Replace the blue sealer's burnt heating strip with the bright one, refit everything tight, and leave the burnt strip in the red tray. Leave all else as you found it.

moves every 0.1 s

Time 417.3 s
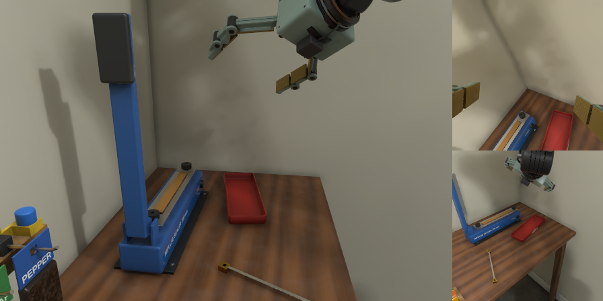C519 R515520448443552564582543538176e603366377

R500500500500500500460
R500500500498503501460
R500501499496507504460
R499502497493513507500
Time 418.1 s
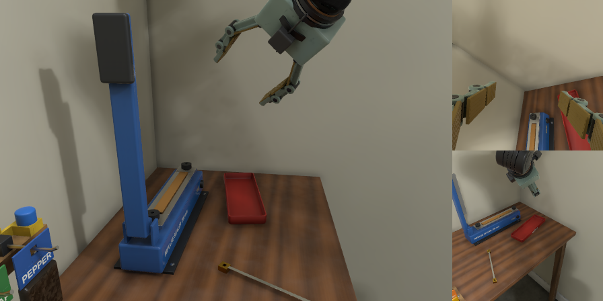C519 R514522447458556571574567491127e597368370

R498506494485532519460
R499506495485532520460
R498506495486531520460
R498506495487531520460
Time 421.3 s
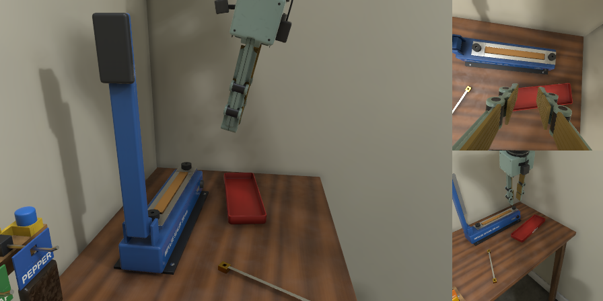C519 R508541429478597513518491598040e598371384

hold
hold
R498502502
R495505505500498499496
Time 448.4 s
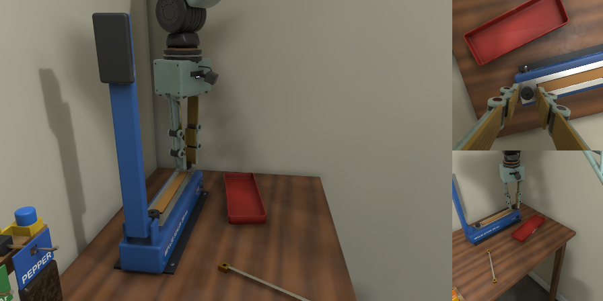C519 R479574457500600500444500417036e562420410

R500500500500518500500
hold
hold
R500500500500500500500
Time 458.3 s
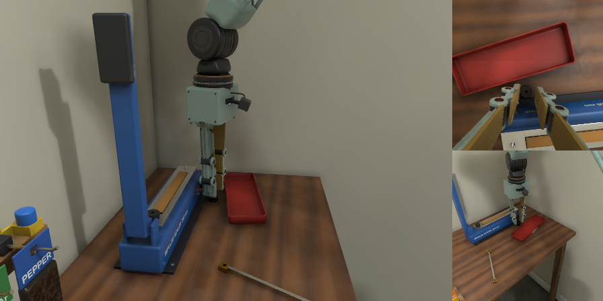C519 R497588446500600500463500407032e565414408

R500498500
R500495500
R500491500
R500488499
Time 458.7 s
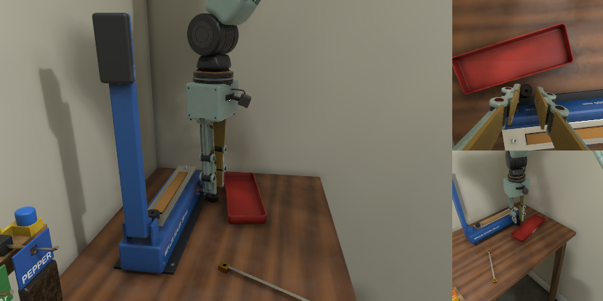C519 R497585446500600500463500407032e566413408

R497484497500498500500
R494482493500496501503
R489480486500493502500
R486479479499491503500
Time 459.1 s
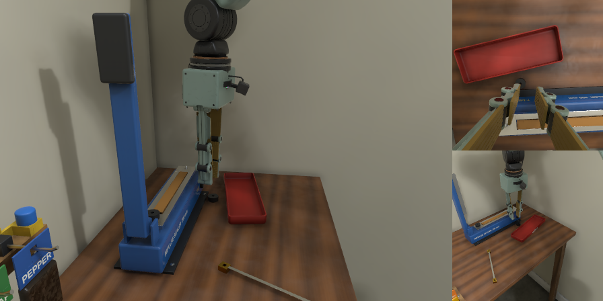C519 R494578443498600500469499405033e568408404

R482480471499488504500
R481485464499486505500
R480491459499486505500
R481494457499486505500
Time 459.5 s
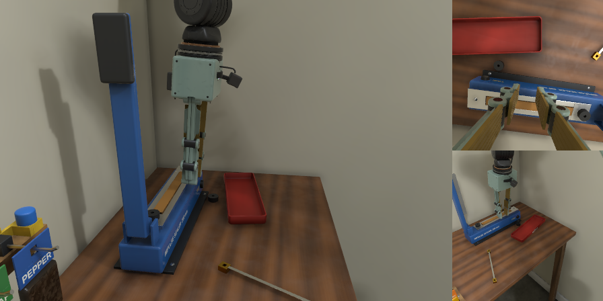C519 R485571425491600498491497400035e568402394

R481497455500485506500
R481498454500485506500
R481497455499486506500
R482498458499486506500
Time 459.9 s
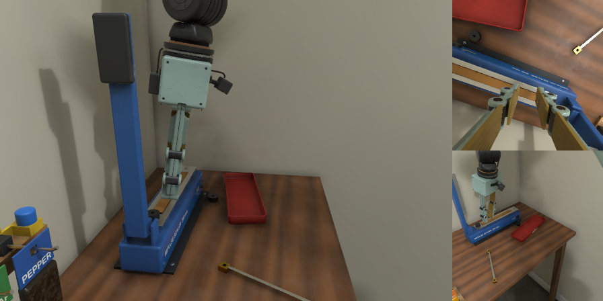C519 R477570405483598496514499401035e566399383

R484500464500488505500
R488503471500491504500
R493507482499494503500
R497509492
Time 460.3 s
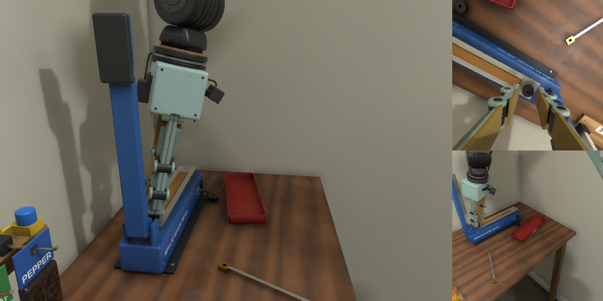C519 R472571394479598495526501403035e564399377

R498510498499499501500
R499508499
R500505500
R500503501
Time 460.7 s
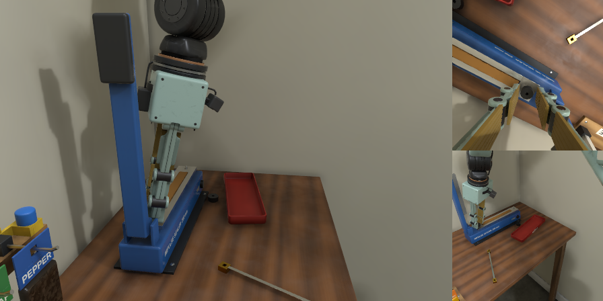C519 R472574394479598494526500404035e562401377

hold
R500501500
hold
R500500500500500500474
hold
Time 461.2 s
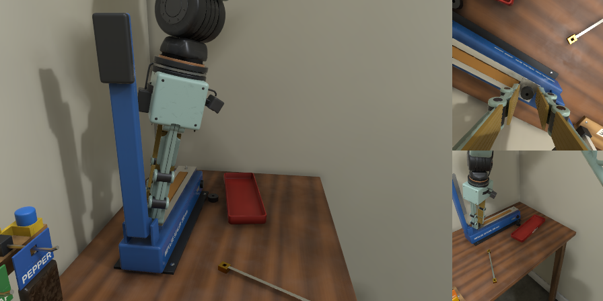C519 R472575394478597494526500403035e562401377

R500500500
hold
hold
hold
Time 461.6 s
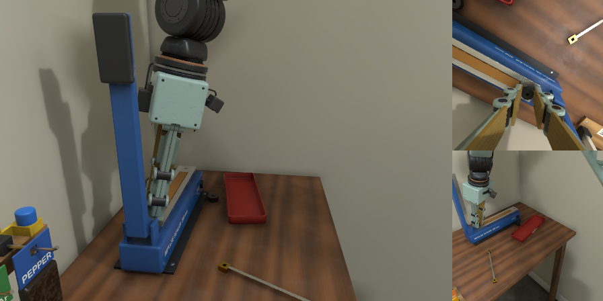C519 R472575394478597494526500403024e562401377

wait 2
R500500500500496500500
R500500500500492500500
R500500500500487500500
R500500500500483500500
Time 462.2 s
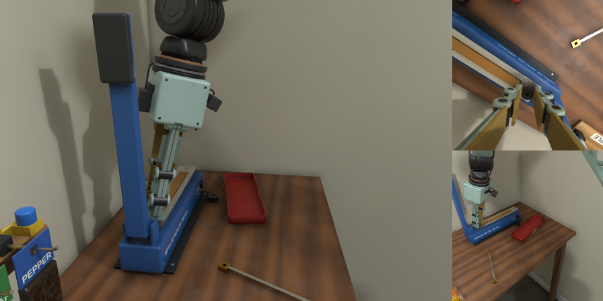C519 R472575394479597492534500406024e562402379

R500500500500478500500
R500500500500475500500
R500500500500473500500
R500500500500470500500
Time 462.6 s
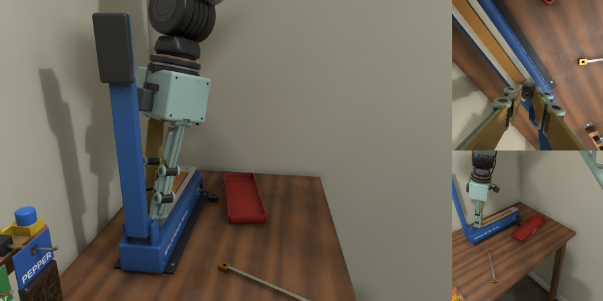C519 R471575395484597484569499428024e561405383

R499500500501465501500
R499500499501460501500
R499500499500456501500
R499500499500453502500
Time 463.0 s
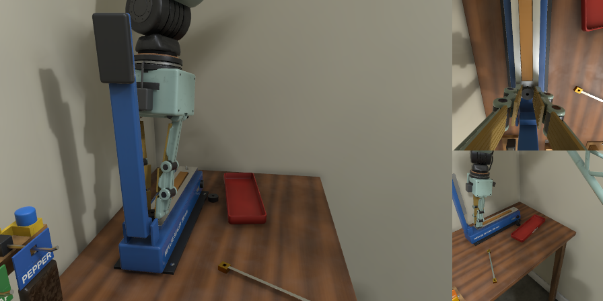C519 R471575395498597478598498480024e556413385

R499501498500451503500
R499501498499451503500
R500501498499457503500
R500501498499466503500
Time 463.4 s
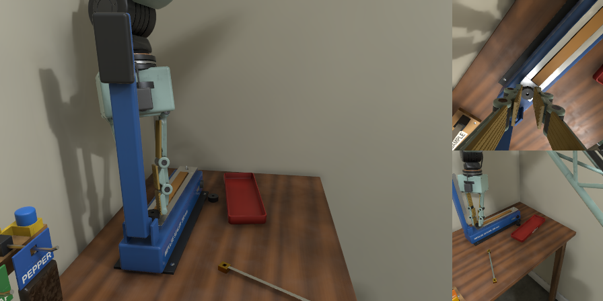C519 R470575395513597481587498549024e549421383

R501501498499479502500
R501501499498492501500
hold
hold
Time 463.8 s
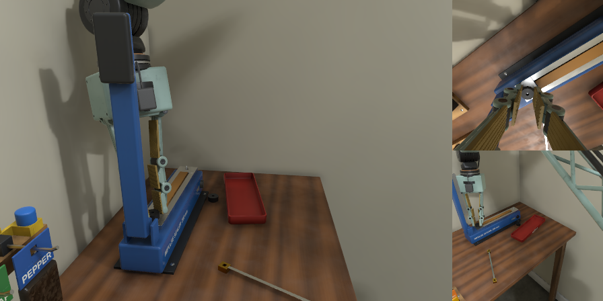C519 R469575395515597483576500565024e548422382

R501500499500500500511
R501500499500502500500
R501500500500514500500
R501500501500528500500
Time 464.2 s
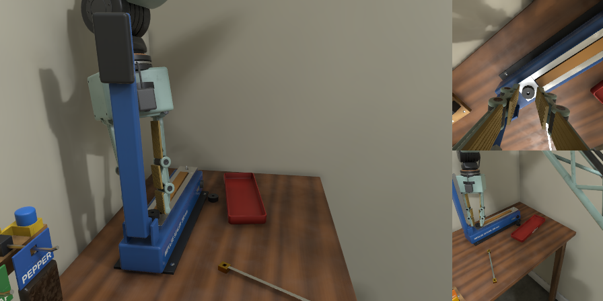C519 R470575394514597483578500562035e549422382

R502500501500539501500
R501499501500547501500
R502499501499550501500
R502500501499549500500
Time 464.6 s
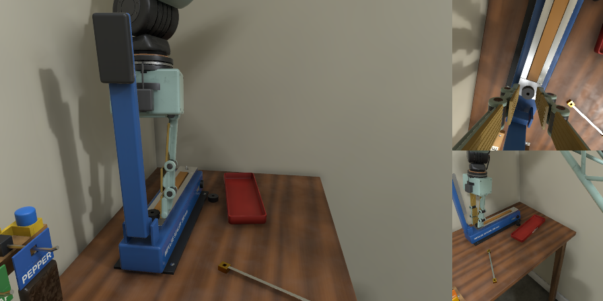C519 R470575395499597478600500495035e555414385

R503499499500546500500
R501499499500543500500
R502499499500540500500
R501500499500536500500
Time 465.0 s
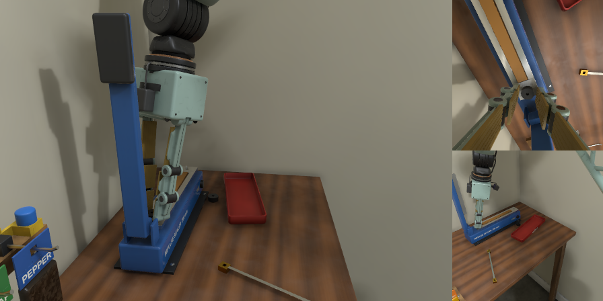C519 R471575395485597483574500433035e560406383

R501500498501533500500
R501500499501531500500
R500499499500530500500
R500499499500529499500
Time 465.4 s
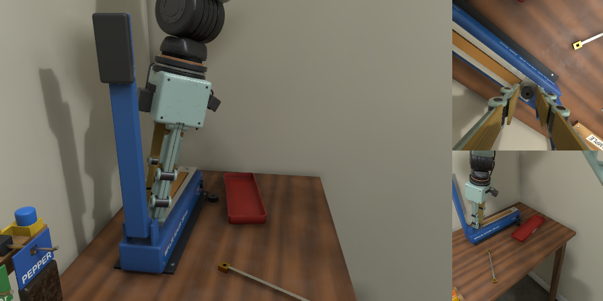C519 R471575394478597492534500406035e562402379

R500501498500521499485
R500500499501509500500
R501500501501502500500
hold
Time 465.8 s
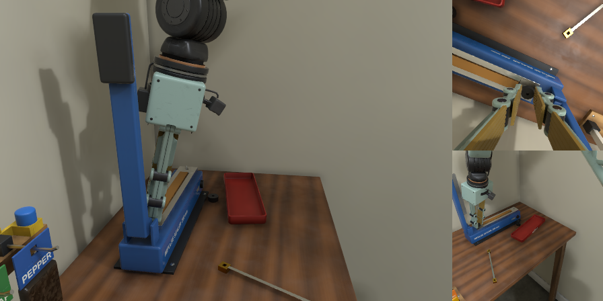C519 R471575394477597497515500401026e562401376

hold
R501500500500500499493
R501500500500493499504
R501500500500482500500
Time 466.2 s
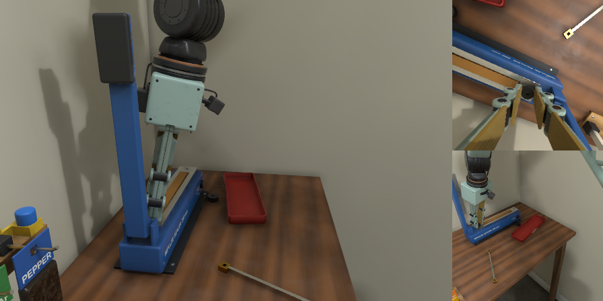C519 R471575394478598496519500402025e562401376

R501500501500474500500
R500500501501470500500
R500500501502468500500
R500500501501467501500
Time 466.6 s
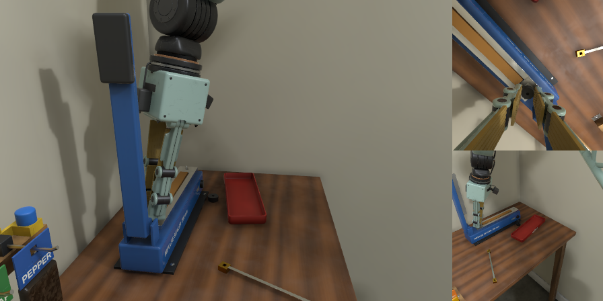C519 R471575394483597486559499419025e561404382

R500500501501464501500
R499500501501461501500
R499500501501458502500
R499500500500455503500
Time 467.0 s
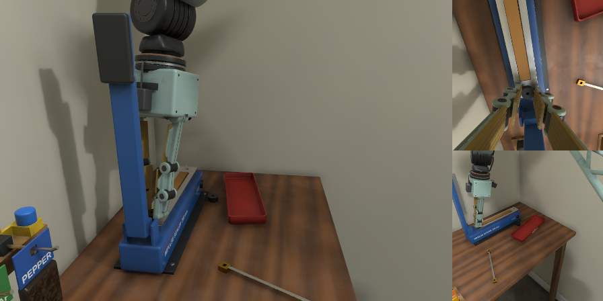C519 R471575395495597478594498465025e557411385

R499500500500452503500
R498500500500450503500
R498500499500451503500
R498500499500457503500
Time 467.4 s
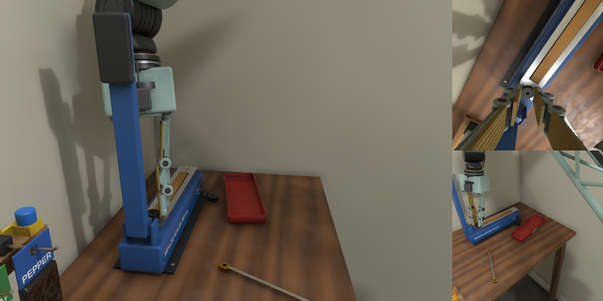C519 R470575395511597480592497538025e550421383

R499500500499467503510
R499500500498481503500
hold
hold
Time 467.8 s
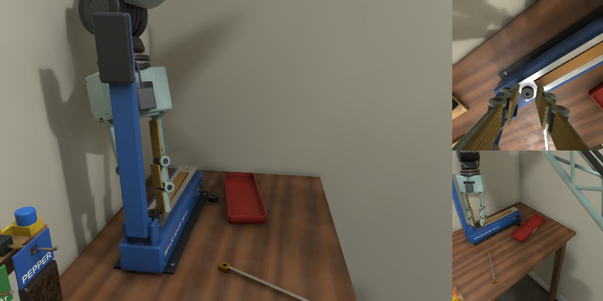C519 R470574395515597483576500565035e548423382

R500501500500503501500
R500500500500514500500
R501500500500527500500
R502500501500539500500
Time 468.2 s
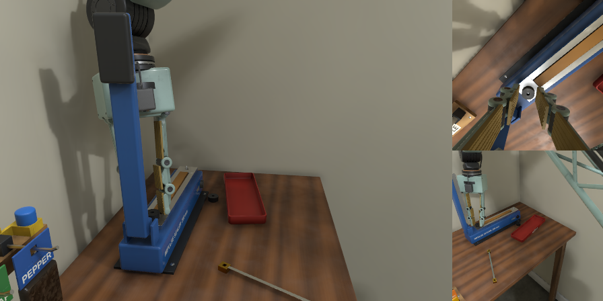C519 R470575395511597480588499548035e550421383

R502499501500547501500
R502499501500549501500
R502499500500549501500
R502499499500546500500
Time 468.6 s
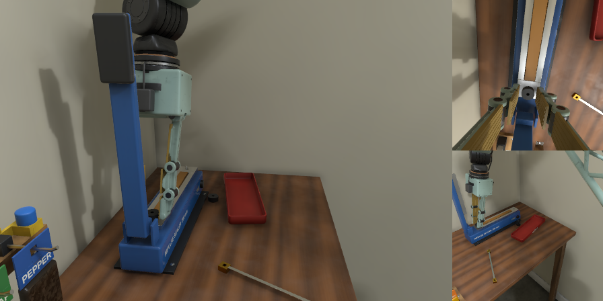C519 R471575395495598478597500476035e556412385

R502499499500543500500
R502499499500540500500
R501499499500536500500
R501499498500533500500
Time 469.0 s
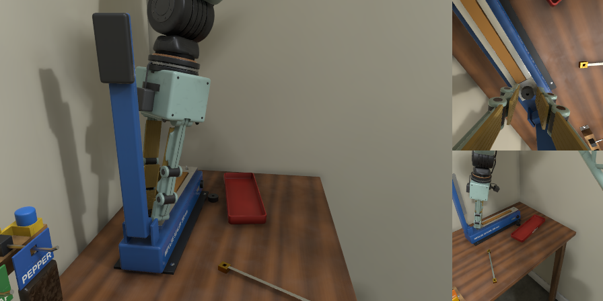C519 R471574395483597485565500424035e561404382

R501501498500531500500
R500500499500530500500
R500499500501528499500
R500500499501521499485
